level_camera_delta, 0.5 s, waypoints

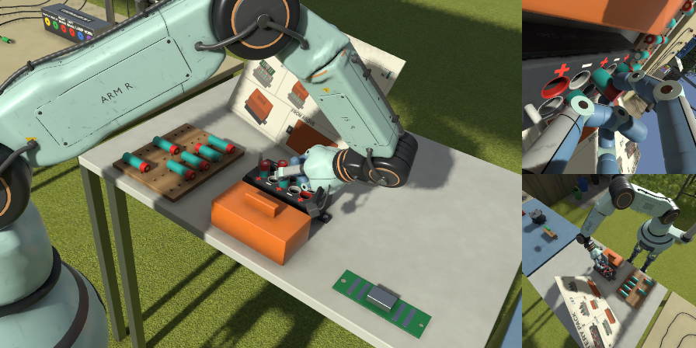R 93 589 781, -57 60 55, -45 -80 40, 24, tips 0 28 102, 15 5 145, -15 4 145. Base. Camera 662, 4 60 80, 100 -6 0

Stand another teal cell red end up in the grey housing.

R500504500500500500486i501502499m499503498 B500500500
